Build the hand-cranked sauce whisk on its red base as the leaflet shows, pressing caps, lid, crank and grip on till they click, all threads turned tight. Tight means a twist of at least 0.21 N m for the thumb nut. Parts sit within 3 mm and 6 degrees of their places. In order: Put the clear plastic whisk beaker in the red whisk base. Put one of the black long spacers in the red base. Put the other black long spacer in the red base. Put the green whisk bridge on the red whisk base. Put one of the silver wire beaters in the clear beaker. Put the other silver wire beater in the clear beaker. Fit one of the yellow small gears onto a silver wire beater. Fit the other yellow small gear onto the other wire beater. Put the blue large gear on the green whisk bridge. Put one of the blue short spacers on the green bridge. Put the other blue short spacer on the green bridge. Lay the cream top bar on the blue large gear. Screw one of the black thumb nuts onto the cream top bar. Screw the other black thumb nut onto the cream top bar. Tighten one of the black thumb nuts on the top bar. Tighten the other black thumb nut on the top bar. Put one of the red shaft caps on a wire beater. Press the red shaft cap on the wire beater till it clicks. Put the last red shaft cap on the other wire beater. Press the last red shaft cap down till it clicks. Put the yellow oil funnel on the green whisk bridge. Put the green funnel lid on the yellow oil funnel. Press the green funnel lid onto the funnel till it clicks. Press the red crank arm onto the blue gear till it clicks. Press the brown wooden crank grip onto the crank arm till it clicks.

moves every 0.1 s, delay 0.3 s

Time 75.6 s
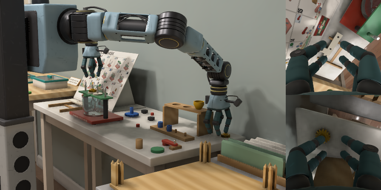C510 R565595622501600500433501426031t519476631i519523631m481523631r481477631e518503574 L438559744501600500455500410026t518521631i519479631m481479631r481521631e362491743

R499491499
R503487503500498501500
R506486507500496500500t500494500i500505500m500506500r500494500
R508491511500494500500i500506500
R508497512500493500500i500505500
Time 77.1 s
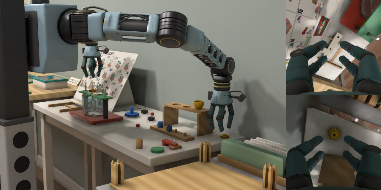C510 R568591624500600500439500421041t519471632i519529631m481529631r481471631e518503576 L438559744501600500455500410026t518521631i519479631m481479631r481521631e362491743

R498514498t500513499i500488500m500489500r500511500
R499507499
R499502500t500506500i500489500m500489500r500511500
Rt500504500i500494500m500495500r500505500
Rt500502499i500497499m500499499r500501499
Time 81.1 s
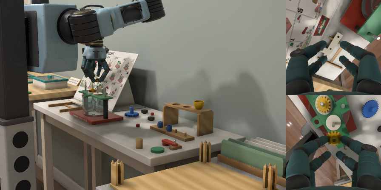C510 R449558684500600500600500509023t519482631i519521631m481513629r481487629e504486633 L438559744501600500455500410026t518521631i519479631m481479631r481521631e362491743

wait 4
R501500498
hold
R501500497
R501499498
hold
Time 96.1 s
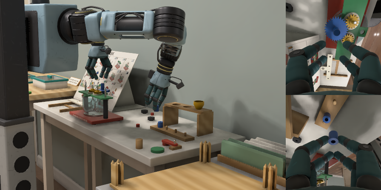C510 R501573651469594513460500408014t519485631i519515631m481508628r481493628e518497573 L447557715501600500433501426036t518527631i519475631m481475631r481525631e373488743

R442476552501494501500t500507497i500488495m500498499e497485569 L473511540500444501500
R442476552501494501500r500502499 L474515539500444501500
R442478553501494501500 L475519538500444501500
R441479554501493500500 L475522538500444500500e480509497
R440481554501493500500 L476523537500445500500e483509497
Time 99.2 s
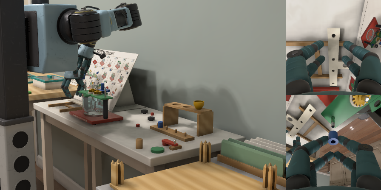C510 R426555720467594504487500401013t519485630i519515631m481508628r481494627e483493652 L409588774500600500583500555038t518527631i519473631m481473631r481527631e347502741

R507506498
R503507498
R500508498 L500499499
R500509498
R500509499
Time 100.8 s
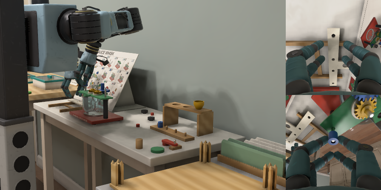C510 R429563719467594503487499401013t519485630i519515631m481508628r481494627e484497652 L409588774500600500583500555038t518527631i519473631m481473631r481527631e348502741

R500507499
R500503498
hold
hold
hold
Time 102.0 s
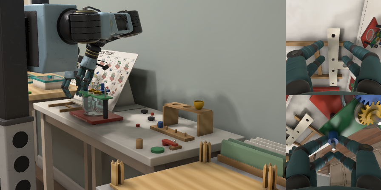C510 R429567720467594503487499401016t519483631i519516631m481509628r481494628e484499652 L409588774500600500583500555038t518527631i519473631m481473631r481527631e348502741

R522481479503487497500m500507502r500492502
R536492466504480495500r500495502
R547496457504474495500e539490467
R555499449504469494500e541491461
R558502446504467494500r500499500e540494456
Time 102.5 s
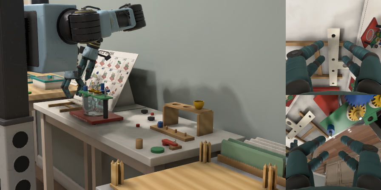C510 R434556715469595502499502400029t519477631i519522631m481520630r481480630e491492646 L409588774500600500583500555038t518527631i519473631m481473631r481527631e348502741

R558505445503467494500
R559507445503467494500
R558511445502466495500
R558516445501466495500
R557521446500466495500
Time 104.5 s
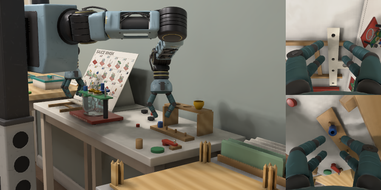C510 R515585643500599483600501505029t519477631i519523631m481522631r481478631e519499582 L410588774500600500583500555038t518527631i519473631m481473631r481527631e347502741

hold
R500500500
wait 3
R498507499
R497515500
R497520499
R498518499t500504500i500496500m500496500r500505500
R499511499
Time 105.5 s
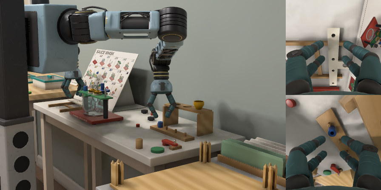C510 R515586643501599483600500505029t519477631i519523631m481522631r481478631e520500583 L410588774500600500583500555038t518527631i519473631m481473631r481527631e347502741

Ri500496500
Rt500504500i500496500m500496500r500505500
Rt500504500i500496500
R500500499i500496500m500496500
Rt500501500i500496499r500503499
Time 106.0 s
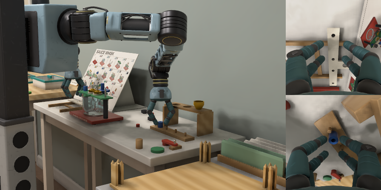C510 R514592643501598483600500505022t519481631i519519631m481518631r481482631e520502585 L410588774500600500583500555038t518527631i519473631m481473631r481527631e347502741

Rt500504498i500492497m500493498r500507497
R499498499t500506498i500489496m500491497r500510496
R499490499
R499480499t500507498i500489497m500494498r500506498
R498469500
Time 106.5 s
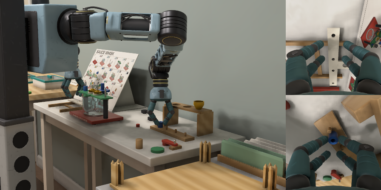C510 R514592643501599483600500505016t519484630i519516631m481512630r481489629e520502585 L410588774500600500583500555038t518527631i519473631m481473631r481527631e347502741

R494462503500497500500
R482462511499488500500t500507498i500489496r500503499
R469466521499477500500e502484522
R455467531499468500500e501482539
R447466536500462500500e499481546
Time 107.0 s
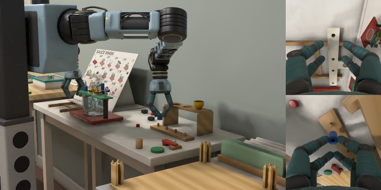C510 R513581644501599483600500507014t519484630i519515631m481507628r481494628e519498583 L410588774500600500583500555038t518527631i519473631m481473631r481527631e347502741

R443466538500460500500e495482552
R442465538500459501500e491482554
R441465538500459501500e486482556
R442465538500459501500e481483556
R446468535500462501500e479485550
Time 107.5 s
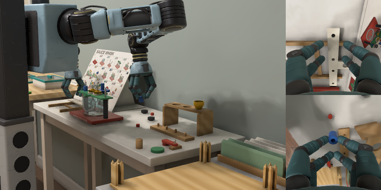C510 R492566658510598485583499556014t519484631i519515631m481507628r481494628e518489603 L409588774500600500583500555038t518527631i519473631m481473631r481527631e348502741

R453473531500467501500e479487542
R466484522501476501500
R479496513501484501500
R490507505
R497513501t500504499i500492497m500501500r500499501
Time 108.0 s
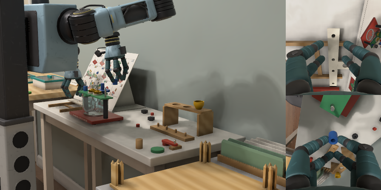C510 R469552674517598492539500592014t519484631i519515631m481507628r481494628e509483624 L409589774500600500583500555038t518527631i519473631m481473631r481527631e348502741

R499511499t500502499i500495498m500504501r500496501
R500506499t500503499r500497501
hold
hold
hold
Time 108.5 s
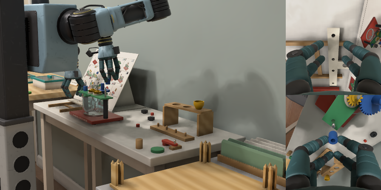C510 R465555677517598495530500595015t519484631i519515631m481509629r481492629e508484626 L410588774500600500583500555038t518527631i519473631m481473631r481527631e348502741

hold
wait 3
R496501500
R492502501
R491504501
R494506501
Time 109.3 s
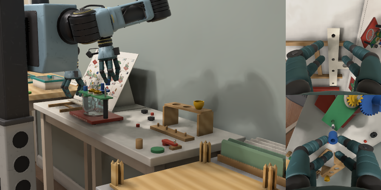C510 R465555677516598495530500595015t519484631i519515631m481511629r481491629e508485626 L409588774500600500583500555038t518527631i519473631m481473631r481527631e348502741

R498508500
R500509499
R500509498
R500509498
R499509498500499500500
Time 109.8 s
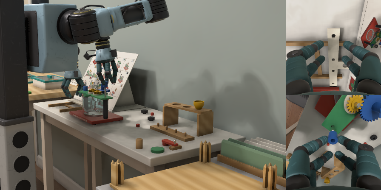C510 R462558678517598495530500595015t519484631i519515631m481511629r481491629e507486629 L409588774500600500583500555038t518527631i519473631m481473631r481527631e348502741

R500509499
R500506499
Rm500499500
R500500498
hold
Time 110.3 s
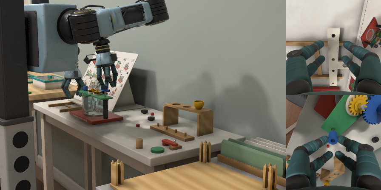C510 R462562678517598495529500596015t519484631i519515631m481511629r481491629e507488630 L409588774500600500583500555038t518527631i519473631m481473631r481527631e348502741

hold
R500507499m500501500
R500514499
R500517498
R500514498
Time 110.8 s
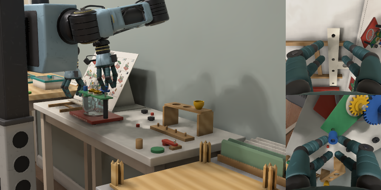C510 R462563678517598495529500596015t519484631i519515631m481510629r481491629e507488630 L409588774500600500583500555038t518527631i519473631m481473631r481527631e348502741

R500508498
hold
hold
hold
Rt500506498i500491497m500495499r500504499 L501508498
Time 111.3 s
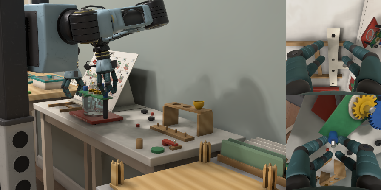C510 R462568678517598495529500596015t519484631i519515631m481511629r481491629e507491631 L409588774500600500583500555038t518527631i519473631m481473631r481527631e348502741

Rt500507498i500489496m500493498r500506498 L501516498500500501500
Rt500507498i500488496 L501520498
L500517498t500494500i500506500m500506500r500493500e511503503
Rt500506498i500490496m500498499r500502499 L500511498t500497500i500504499m500504499r500496499
Rt500505498i500492497m500499500r500501500 Lt500489497i500517495m500517495r500483495
Rm500501500r500499500 Lt500495500i500505500m500505500r500495500
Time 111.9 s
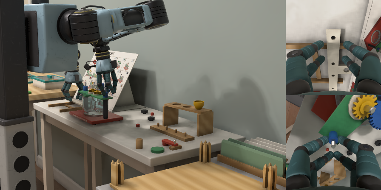C510 R462568678517598495529500596014t519485631i519515631m481507628r481494628e507491631 L410595774499600500583501555036t518526631i519474631m481474631r481526631e351503742

Rt500504499i500493498 Li500500501m500500501r500501501
Rm500501500r500499500 Lt500493498i500511497m500511497r500488496
Lt500484493i500527488m500527488r500473488
Rr500501500 Lt500476488i500537478m500537478r500463478
Rt500504499i500494498 L500498499t500478489i500536479m500536479r500464480
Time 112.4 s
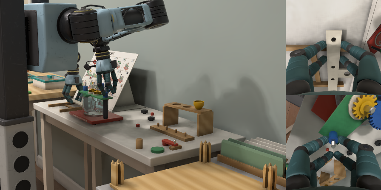C510 R462568678517598495529500596015t519484631i519515631m481508629r481493628e507491631 L410596774500600500583500555024t518520631i519480631m481479631r481521631e351503742

R500499499t500501500i500498500r500501500 L500495499r500465480
R500497499t500499500i500501500m500501500r500498500 L500489499t500479490
R500492498t500497500i500503500m500503500r500496500 L500474498
R500487498t500495499i500505499m500505500r500494500 L501458496
R501479498t500493500i500506500m500510502r500489502 L505443490
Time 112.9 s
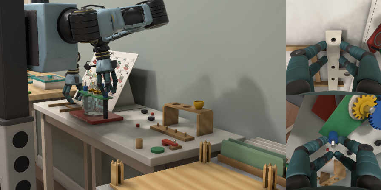C510 R462568678517598495529500596016t519483631i519516631m481509629r481493628e507491631 L410595774500600500583500555021t518519629i519481630m481481630r481519630e351503742

R504473498500501500500t500496500i500505500m500510502r500489502 L509435483
R514477500501505501500t500493500i500508500m500514502r500485502 L514439473
R527488501502509502500t500495500 L520448464
R539506503503514503500 L526460452e509488502
R546521503504517504500m500504500 L532468443e515486504
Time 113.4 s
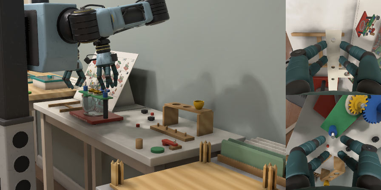C510 R464559678516599495531500595031t519476631i519523631m481520631r481480630e508487628 L413572769500600501583500555021t518519629i519481630m481481630r481519630e344498740

R553534504504520504500r500498500 L535475437e525486506
R557540504504521505500 L536480434e531486507
R560544504504522505500 L537484432499501500500e537486507
R560544504504523505500 L537487432e545484505
R556541503504522504500 L535489437e546486503
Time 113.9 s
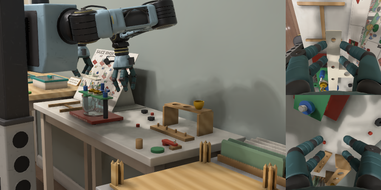C510 R484568680508600496555498584039t519472631i519528631m481528631r481473631e515493617 L426558746499600501583500555021t518519629i519481630m481481630r481519630e351492741

R549537503503519504500 L530492444
R534532502502513502500 L521498458
R519527501502507501500 L513506472
R507517501501503500500 L506512486
R501508500 L502514494
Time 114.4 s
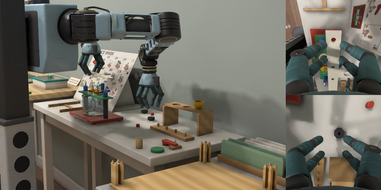C510 R508586683500600499578501563039t519472631i519528631m481528631r481472631e517504612 L441554720499600501584500555021t518519629i519481630m481481630r481519630e369486743

L500511498
hold
hold
hold
hold
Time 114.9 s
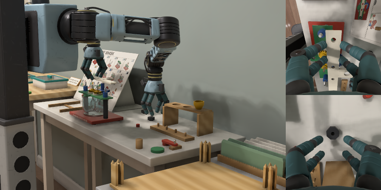C510 R509591683500600499579501561039t519472631i519528631m481528631r481472631e517506612 L443558717499600500584500555021t518519629i519481630m481481630r481519630e373488743

Lt500479491
R499499500
R499499501 L498500500
hold
hold
R499499499
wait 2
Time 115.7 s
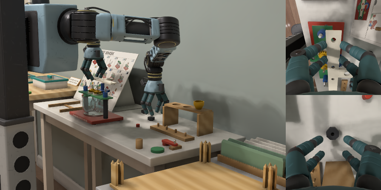C510 R509590683500600500579501561039t519472631i519528631m481528631r481472631e516506613 L443559717500600500584500555021t518519629i519481630m481481630r481519630e372488743

L491500492499501500500
L483502487
L481504486498500501500
L485506490
L492507494
L497508497
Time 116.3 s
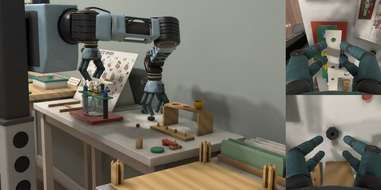C510 R509590683500600500579501561039t519472631i519528631m481528631r481472631e516506613 L438559714499600499584501554021t518519629i519481630m481481630r481519630e369489743

L499509499t500480492i500536478m500536478
L500508499
L499505499
hold
hold
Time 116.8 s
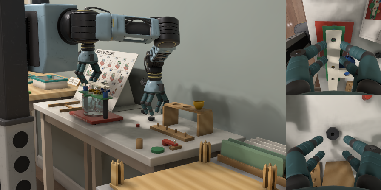C510 R509590683500600500579501561039t519472631i519528631m481528631r481472631e516506613 L436563713498600498584502554021t518519630i519482630m481481630r481519630e369490743

hold
L500503499
L500506499
L500508499
L499507499
L499505499
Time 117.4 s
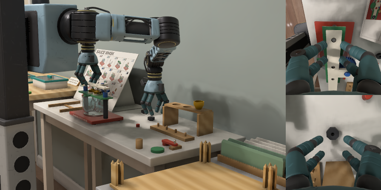C510 R509590683500600500579500561039t519472631i519528631m481528631r481472631e516506613 L436565713499600498584502554021t518519630i519482630m481481630r481519630e369491743

hold
hold
hold
R499508499501499499500 Lt500481493i500533481m500534481r500467482
R498517499501498499500 Lt500483494i500530484m500531484r500470485
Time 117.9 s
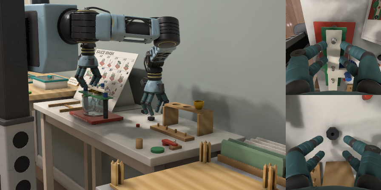C510 R509590683500600500579500561039t519472631i519528631m481528631r481472631e516506613 L436567713499600498584502555021t518519630i519482630m481481630r481519630e370492743

R498521499 Lt500485495i500528486m500528486r500472487
R499519499t500505500i500494500m500494500r500505500 Lt500486495i500526487m500527486r500474488
R499511499t500501500i500498500m500498500r500502500 Lt501487496i500525488m500526488r500475489
R499505499t500506499i500490498m500490498r500510498 Li500524488m500525488r500476489
Rt500504500i500495500m500495500r500504500 Lt500488496i500524489m500524489r500476490
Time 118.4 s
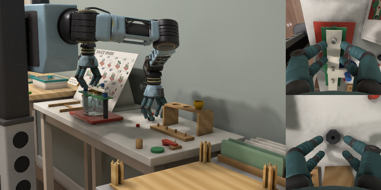C510 R509597683500600500578499562038t519473631i519527631m481527631r481473631e516509614 L436567713499600498584502555022t518520630i519482630m481481630r481519630e370492743

Li500523489r500477490
Rt500499501i500502501m500497501r500502501
Rm500497501r500503501 Li500522490m500523489
Rt500498500r500504500
Rt500506499i500490498m500493498r500507498
Rt500513496i500481493m500484493r500515494
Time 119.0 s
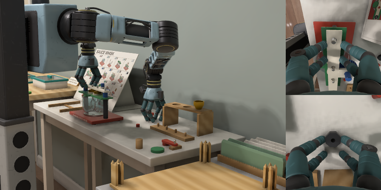C510 R509598683500600500578499562028t519477631i519522631m481519631r481480631e516510614 L436567713499600498584502555022t518520630i519482630m481481630r481520630e370492743

Rt500518494i500474489m500478489r500521490 Lt500491497i500517493m500517493r500483493
R499496499i500476490r500517492 L500498500t500497499i500506498m500506498r500494498
R499490499t500517494i500475490m500489495r500511495 L500496500t500501500i500499500m500499500r500501500
R497476499500498500500 L499492499t500503500i500497500m500497500r500503500
R492464499500495500500 L499487500t500504500i500496500m500496500r500504500e498491499
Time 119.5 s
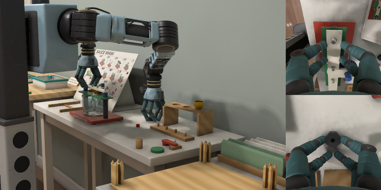C510 R509598683500600500578499562024t519480631i519519631m481505626r481494626e516510614 L436567713499600498584502555022t518520630i519482630m481481630r481520630e370492743

R478456497500486500500i500475489 L501477503
R463454496500476501500e502475499 L503467508t500503500i500495500m500496500r500504500
R450452495500468501500 L505458514501501499500t500503500m500496500
R444450495499463500500 L506455518t500503501i500496501m500496501r500503501
R441448494499461500500 L505466516501500499500
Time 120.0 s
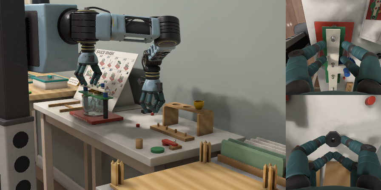C510 R504585683501600501571499570023t519480630i519520631m481505626r481494627e517502611 L437561714499600498584502555031t518525630i519477630m481477630r481524631e368488743

R441448495499461500500 L504480511
R445452495499464501500 L502492505501500500500i500499500m500499500r500501500
R452460495499469501500
R465475496499477501500
R477490497499485501500
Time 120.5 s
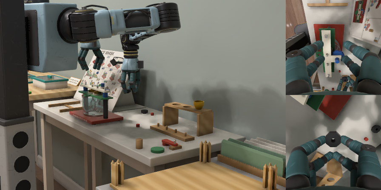C510 R480563681501600501523499597023t519480630i519520631m481505626r481494627e515491615 L439547720500600499584500554039t518528631i519473631m481473631r481528631e366484742

R489505498
R496512498
R499511499
hold
hold
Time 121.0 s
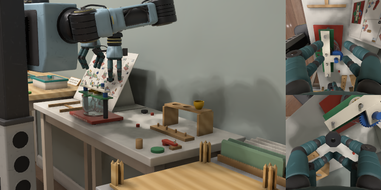C510 R468556680500600500496500600023t519480630i519520631m481505626r481494627e513489619 L439546721500600500584500554039t518528631i519472631m481472631r481528631e366484742

hold
R492501498501500501500
R485502498502500501500
R484504498
R489506498
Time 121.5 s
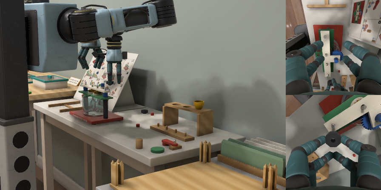C510 R467558680499600500496500600023t519480630i519520631m481505626r481494627e513490620 L439546721500600500584500554039t518528631i519472631m481472631r481528631e366484742

R495508498501500500500e498500503
R498508498
R499508499
R500507499
R500505499
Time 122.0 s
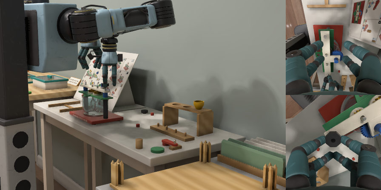C510 R463561679499600502496498600023t519480630i519520631m481505626r481494627e512491621 L439547721500600500584500554039t518528631i519472631m481472631r481528631e366484742

hold
hold
L512501498500506500500
L527502497500513500500
L547504496500523500500
L561505495500529500500
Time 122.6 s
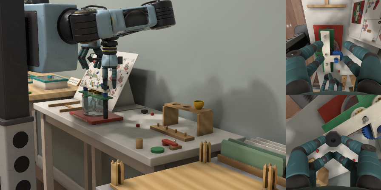C510 R463563679499600502496498600023t519480630i519520631m481505626r481494627e512491622 L439547721500600500584500554039t518528631i519472631m481472631r481528631e367484742

L570506494500534499500
L574506493500536499500
L575506493501537498500
L574505493501536498500
L568504493501534498500
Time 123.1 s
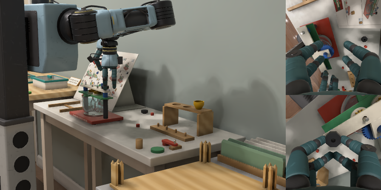C510 R463563679499600502496498600023t519480630i519520631m481505626r481494627e512491622 L463549720499600499598502518039t518528631i519472631m481472631r481528631e393486738

L559503494500530498500
L542511495500522498500
L525522497501513499500
R499500499 L511535498
L504544500
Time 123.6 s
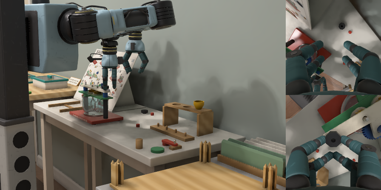C510 R463563679499600502496498600023t519480630i519520631m481505626r481494627e512491622 L493551718499600499594501467039t518528631i519472631m481472631r481528631e418492722

L500550500
L499551499
L499551499500500499500
L499550499
L499545499
